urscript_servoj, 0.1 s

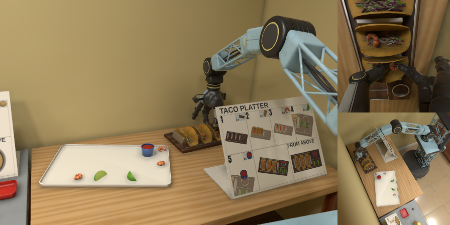R joints 6 63 9 55 -10 63 -4, 949 -36 907, 0 -1 -100, 99 11 -1, 23, tips 0 -24 176, 30 110 168, 0 22 178, -30 110 168. Torso joints 528. Camera -207 509 1461, 89 -26 -37, -27 -96 4
servoj([0.1071, 1.0965, 0.1576, 0.9630, -0.1700, 1.0969, -0.0676])
rq_move(216)
set_thumb([0.000, -0.024, 0.176])
set_index([0.030, 0.110, 0.168])
set_middle([0.000, 0.022, 0.178])
set_ring([-0.030, 0.110, 0.168])
set_torso([0.528])

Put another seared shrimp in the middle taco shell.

servoj([0.1072, 1.0871, 0.1580, 0.9628, -0.1689, 1.1062, -0.0681])
set_index([0.030, 0.122, 0.159])
set_ring([-0.030, 0.122, 0.159])
